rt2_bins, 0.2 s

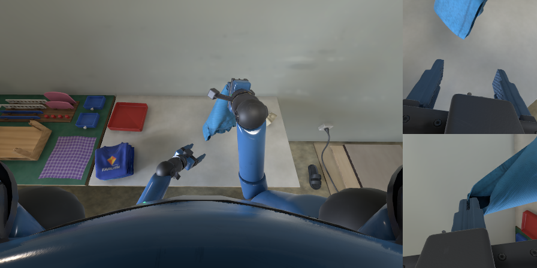R 528 -107 517, 88 7 -47, -48 6 -88, 2. L 406 25 186, 61 -52 -60, -65 -76 0, 72. Base. Camera 94 0 964, 47 0 -88, 1 -100 0

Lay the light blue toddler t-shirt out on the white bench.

0 128 128 128 128 128 128 248 133 123 125 124 119 146 69 128 128 128
